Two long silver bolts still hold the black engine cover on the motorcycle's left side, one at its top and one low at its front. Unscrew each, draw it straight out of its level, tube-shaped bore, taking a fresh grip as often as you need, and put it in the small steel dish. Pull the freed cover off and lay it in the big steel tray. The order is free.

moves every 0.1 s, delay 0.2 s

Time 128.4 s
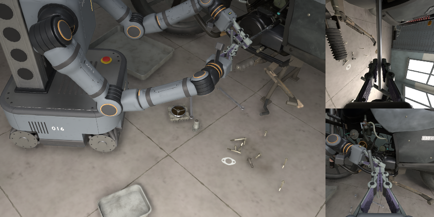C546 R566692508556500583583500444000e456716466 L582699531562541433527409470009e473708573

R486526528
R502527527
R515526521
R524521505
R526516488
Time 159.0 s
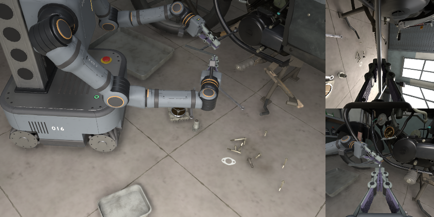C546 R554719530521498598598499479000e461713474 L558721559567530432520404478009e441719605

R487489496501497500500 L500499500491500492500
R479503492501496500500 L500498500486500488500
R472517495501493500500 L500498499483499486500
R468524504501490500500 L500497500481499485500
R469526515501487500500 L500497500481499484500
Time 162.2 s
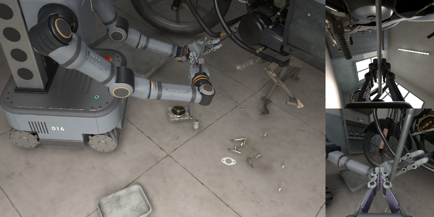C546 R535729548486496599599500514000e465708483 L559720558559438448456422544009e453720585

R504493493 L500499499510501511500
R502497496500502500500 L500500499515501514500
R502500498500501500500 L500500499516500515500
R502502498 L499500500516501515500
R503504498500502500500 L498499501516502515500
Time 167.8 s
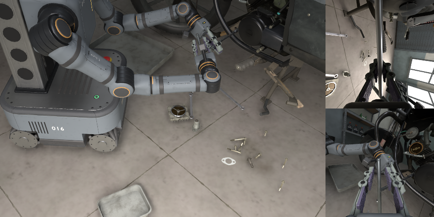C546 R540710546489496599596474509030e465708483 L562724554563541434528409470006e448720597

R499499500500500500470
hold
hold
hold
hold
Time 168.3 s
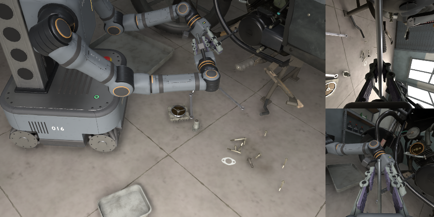C546 R540710547489496599596474509021e465708484 L562724554563541434528409470006e448720597

hold
hold
hold
L500498500500500500516
hold
hold
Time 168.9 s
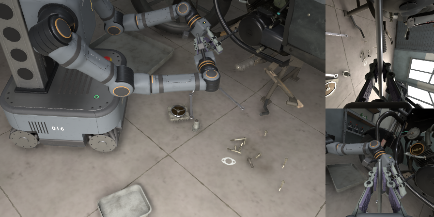C546 R540710547489496599596473509010e465708484 L562724554563541434528409470006e448720597

hold
hold
hold
L497497502
L493494507
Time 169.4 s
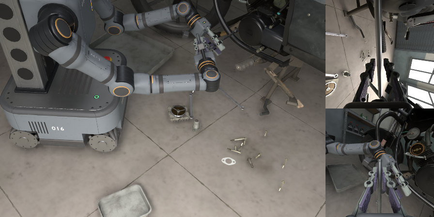C546 R540710547489496599596473509010e465708484 L562724554563541434528409470024e448720597

L490492511
L489492512
L491494509
L494496505
hold
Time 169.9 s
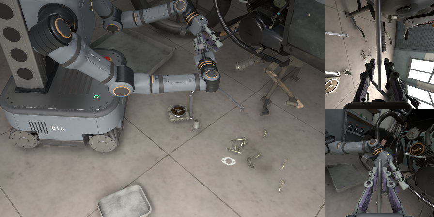C546 R540710547489496599596473509010e465708484 L559721558563541434528409470024e446719602

hold
hold
L500499500500500500476
hold
hold
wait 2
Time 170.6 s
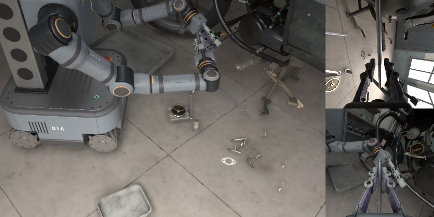C546 R540710547489496599596473509010e465708484 L558721559563541434528409470019e445719604

hold
hold
hold
R500498500499501500512
hold
hold
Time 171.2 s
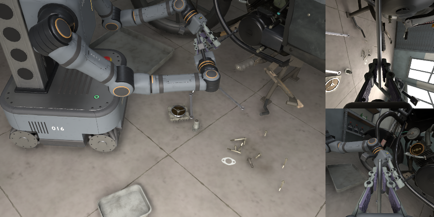C546 R540710547489496599596473509010e465708484 L558721559563541434528409470009e445719604

hold
hold
hold
R500499495
R501500488
R500500479500500502500
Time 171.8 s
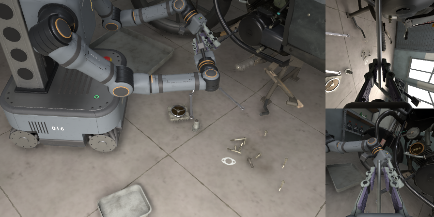C546 R540710546490497599596473509022e465708484 L558721559563541434528409469009e444719604

R498500472500501507500
R494507471500502511478
R490521476499502514500
R488534490499502515500 L499498500
R487542506499502515500 L498497501
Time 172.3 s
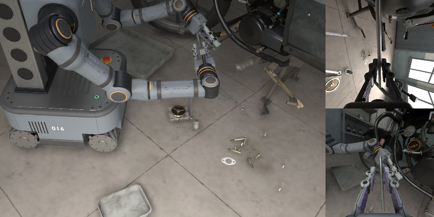C546 R539712537492496600598482507022e463710479 L558721559563541434528409469009e444719604

R490541518499502512500
R497535521499501507500
R505526517
R509517511500501501500
R512510502499503500500
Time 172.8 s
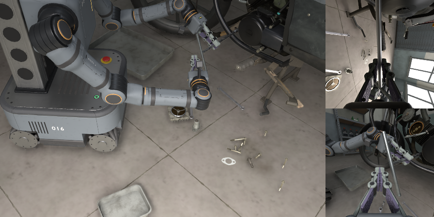C546 R536728541495496600600499505000e459714479 L558721559562541433528409470009e445718605

R513506493499506500500
R516501485499509500500
R518495482499511500500
R520488481500512500500
R522482480500512500500
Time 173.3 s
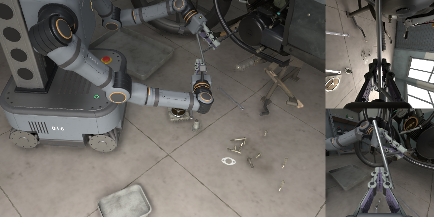C546 R542732539503497600600500497000e462711478 L558721559563541434528409470010e444719604

R521474481500510500500
R517467484500508500500
R511462489500505499500
R505459495501502499500
R497459504501497499500
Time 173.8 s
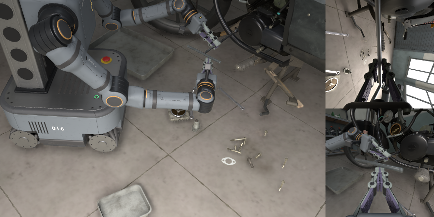C546 R549724532516498599599500484000e460713476 L558720559563540433528408471010e444719604

R490462514501492500500
R482468523501487500500
R477476530502483500500
R478484529502484500500
R486492520
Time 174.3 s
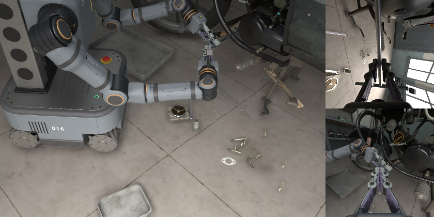C546 R546709535507498600600500493000e461713477 L558720559563540433528408471010e444718605

R493495511
hold
L500499499500500500500
hold
R497505495500501500500
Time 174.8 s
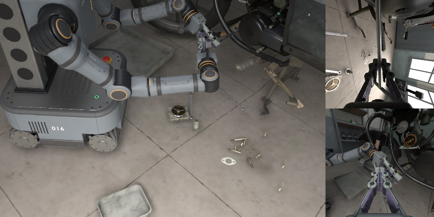C546 R542706541496497600600500504000e463710481 L558721559563541434528409470009e444719605

R495514485500504500500
R490526480500505500500
R486534485500503500500 L500498500
R483538497500499500500
R484539507501495500500
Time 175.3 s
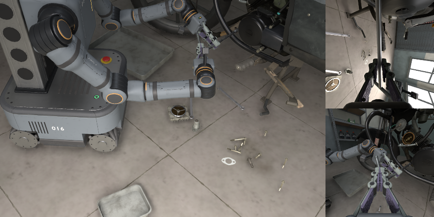C546 R539714536500497600600500500000e458714479 L558721559563541434528409469009e444719605

R490537513501495500500
R498532516500496500500
R505525514
R509517510499501499500
R512511502499504499500
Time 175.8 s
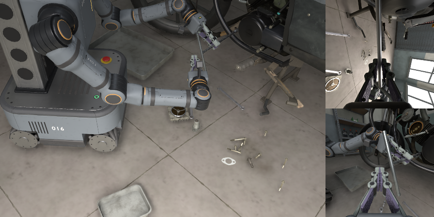C546 R536728541495496600600500505000e458714479 L558721559563541434528409469009e444719605

R514506493499507500500
R516501486499509500500
R518495482499511500500
R519488481500511500500
R522481479500512500500
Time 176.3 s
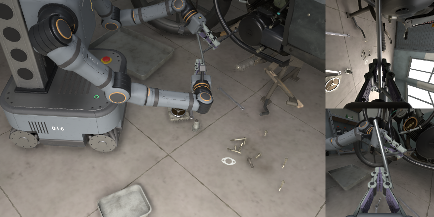C546 R541732540502497600600500498000e462711479 L558721559563541434528409470010e444719605

R521473481500510500500 L498499501
R517467484500508500500
R512462489
R506459495
R498458504501497499500
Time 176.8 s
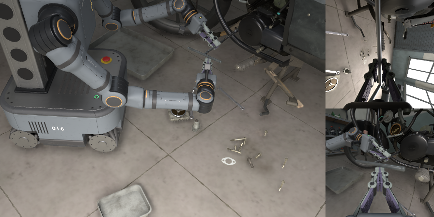C546 R549724532516498599599500484000e460713476 L558720559563540433528408471010e444719604

R489462514501492499500
R481468524502486500500
R474476534502481500500 L499501501
R474483533502482500500
R483490523
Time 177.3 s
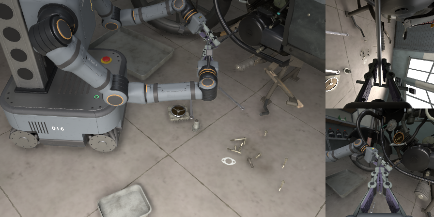C546 R546709535506498600600500494000e461713477 L558720559563540433528408471010e444718605

R492494513
hold
hold
hold
R494503507500497500500
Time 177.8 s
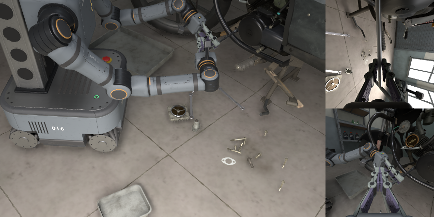C546 R541706542494497600600500506000e463710482 L557721559563541434527409470010e444718605

R489507510500495500500
R489512499500498500500
R492516483500504500500
R494525474500507500500
R495533478500507500500
R495541490
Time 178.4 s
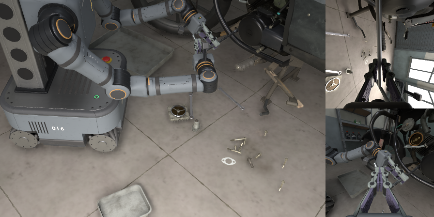C546 R538711541493497600600500507000e459713480 L558721559563541434528409469009e444719605

R497543500
R503540507500501500500
R511532509500502500500
R518520502500506500500
R522507493499509500500
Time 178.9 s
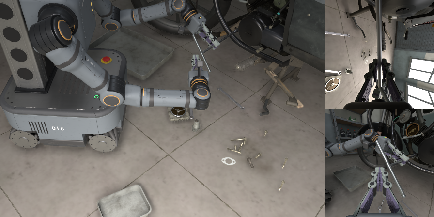C546 R537726538498496600600500502000e458714478 L558721559563541434528409469009e444719605

R524493484499512500500
R525481480499513500500
R523470481499511500500 L499498500
R518462484499509500500
R510458491500504499500
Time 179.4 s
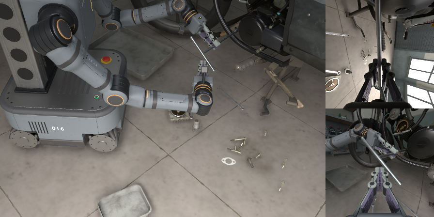C546 R545730535510497599599500490000e460713476 L558721559563541433528409470010e444719604

R502457498501500499500
R493460509502494499500
R486464518502489500500
R480472526502485500500
R477480530501484500500
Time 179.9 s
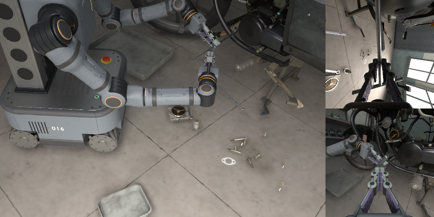C546 R549714531515498599599499485000e460714475 L558720559563540433528408471010e444718605

R476490531501485500500
R479497527501487500500
R485500520501491500500
hold
hold
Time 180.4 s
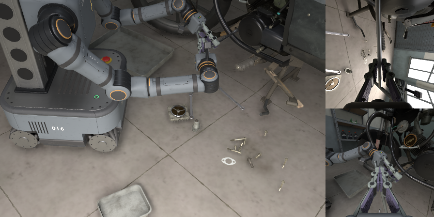C546 R541707542494497600600499506000e463710482 L557721559563541434528409470010e444718605

hold
hold
R496507490500503500500
R494515480500506500500
R492528474500507500500
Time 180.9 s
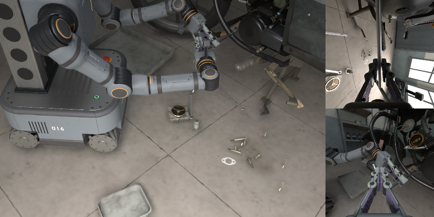C546 R539708544491497599600499509000e463710483 L557721559563541434528409469009e444719605

R493535479501506500500
R494541490
R496543500
R503540507500501500500
R511533509499502500500
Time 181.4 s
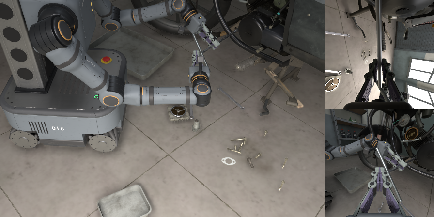C546 R536723537498496600600499502000e457715478 L558721559563541434528409470009e444719604

R519520502499506500500
R522507493499509500500
R524493484499512500500
R524481480499513500500
R523469481499511500500
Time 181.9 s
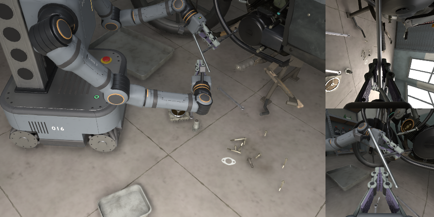C546 R542732537505496600600500495000e461712478 L558721559563541434528409470009e444719604

R518461484500509500500
R510458491500504500500
R502458498501500500500
R493460509501494500500
R486464518502489500500
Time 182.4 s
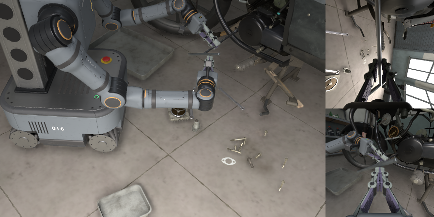C546 R550719531517498599599500483000e459714475 L558720559562540433528408471010e444719605

R480472526502485499500
R477480530502484499500
R475491531501484500500
R477499527501486500500
R482508510501494500500
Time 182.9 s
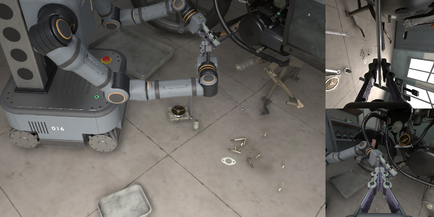C546 R543708538500497600600499500000e462712479 L557720559562541433528409471010e444718605

R488515490501502500500
R492526479500506500500 L500498498
R494534479500506500500
R494541490
R496544500
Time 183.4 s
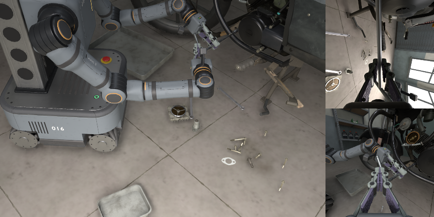C546 R537713538496497600600499504000e459713480 L557721559563541434528409469009e444719604

R503540507500501500500 L500498500
R511533509500502500500
R518520502499506500500
R522507493499509500500
R524493484499512500500
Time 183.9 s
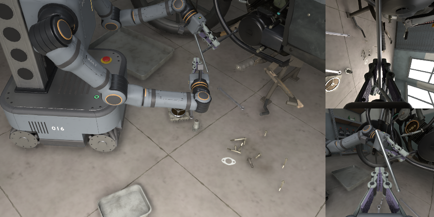C546 R539731539500496600600500500000e461713478 L557721559563541434528409470009e444719604

R525481480499513500500
R523469481499511500500 L498498501
R519461484500509500500
R510458491500504500500
R502457498501500500500
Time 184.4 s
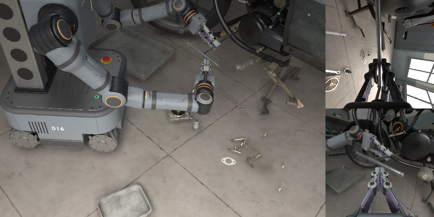C546 R548726533515498599599500485000e460713476 L558720558563540433528408471010e444719604

R493460509501494499500
R486464518502489499500
R480472526502486500500
R477480530502484500500
R476491531501484500500
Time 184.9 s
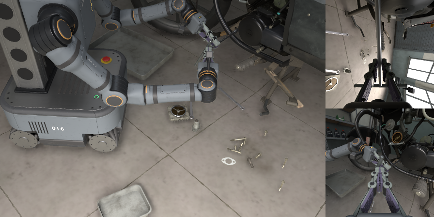C546 R547710534509498600600499491000e460713476 L558720559563540433528408471010e444719605

R477499529501485500500
R483502521501490500500
hold
hold
hold
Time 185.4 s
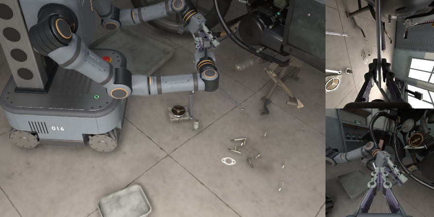C546 R539708544490496599599499510000e463710483 L557721559563541434527409469010e444719605

hold
R497505489500503500500
R496513478500507500500
R494526473500508500500
R494535478500507500500
R494541489
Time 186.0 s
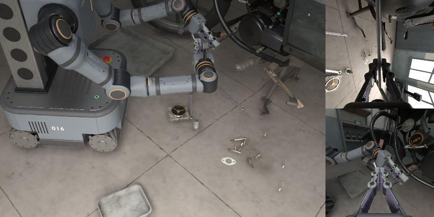C546 R538710542492496600600499508000e461712482 L557721559563541434528409469009e444719604

R496543499
R503539507500501500500
R512532509500502500500
R519520502499506500500
R522508493499509500500
